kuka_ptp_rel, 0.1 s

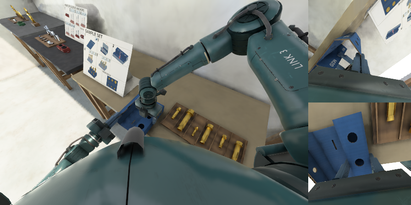R joints 102 10 -128 103 95 -52 130, 387 -28 41, 0 1 -100, -68 -73 -1, 54. L joints -15 39 -25 115 -20 11 -13, 402 115 77, 73 -68 0, 35 38 86, 2. Torso joints 402. Base. Head -9 52. Camera 104 -11 523, 62 -9 -78, -15 -99 0

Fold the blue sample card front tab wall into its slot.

R: GRIP(50.3)
L: PTP_REL {A1 -0.60, A2 -0.77, A3 0.27, A4 0.17, A5 -2.23, A6 0.02, A7 -2.79}
L: GRIP(0.0)
